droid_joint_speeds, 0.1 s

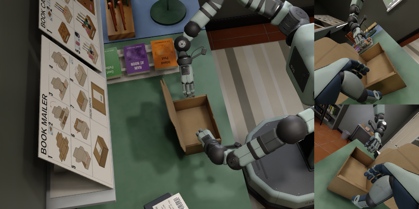R joints 117 39 39 89 4 -42 -85, 520 -132 111, -12 23 -97, 27 94 19, 54, tips 12 7 104, 18 73 105, 3 73 105, -11 72 102. L joints 123 23 8 85 -40 -38 -60, 522 128 110, -13 -25 -96, -28 94 -20, 53, tips 12 -6 105, 18 -72 105, 4 -73 105, -11 -72 102. Torso joints 636. Base. Camera 803 930 1653, -6 -55 -83, -97 21 -7

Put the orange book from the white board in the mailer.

[0.09, 0.21, 0.08, 0.30, 0.17, 0.32, 0.58, 0.34, 0.000, 0.000, 0.000, 0.000, 0.000, 0.000, 0.000, 0.000, 0.000, 0.000, 0.000, 0.000, 0.14, 0.11, 0.02, 0.25, 0.21, 0.18, 0.49, 0.33, 0.000, 0.000, 0.000, 0.000, 0.000, 0.000, 0.000, 0.000, 0.000, 0.000, 0.000, 0.000, 0.001, 0.000, 0.000, 0.00]
